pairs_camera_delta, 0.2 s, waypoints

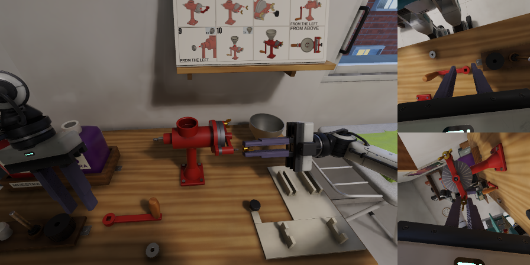R 131 43 461, -100 5 -7, 4 99 14, 16. L -265 161 388, 20 88 42, -98 18 9, 40. Base. Head -6 38. Camera 479, 0 -79 -61

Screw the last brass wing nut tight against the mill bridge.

R: position x=+0 y=+0 z=+0 grip=-16 | L: position x=+5 y=+6 z=+8 rotation rx=-3.2 ry=-11.3 rz=-10.7 | head pan=+0.0 tilt=+0.1
